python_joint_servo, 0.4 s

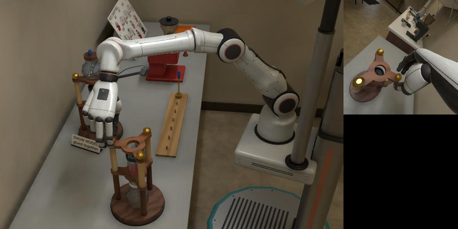R joints -37 37 55 9 87 -96, 539 521 328, 1 1 -100, -20 98 0, 40, tips 21 36 177, 33 97 178, 9 97 178, -14 57 94, -30 56 84. Torso joints 471. Base. Camera -103 1466 1244, 32 -74 -59, -92 -40 -1
arm.servo_j([-0.642, 0.637, 0.961, 0.162, 1.519, -1.674])
arm.gripper.move(0.040)
arm.move_thumb(0.021, 0.036, 0.177)
arm.move_index(0.033, 0.097, 0.178)
arm.move_middle(0.009, 0.097, 0.178)
arm.move_ring(-0.014, 0.057, 0.094)
arm.move_little(-0.030, 0.056, 0.084)
torso.move(0.471)
base.move(0.000, 0.000, 0.000)

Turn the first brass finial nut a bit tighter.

arm.servo_j([-0.636, 0.690, 0.881, 0.135, 1.622, -1.772])
arm.move_index(0.033, 0.097, 0.179)
arm.move_ring(-0.014, 0.057, 0.093)
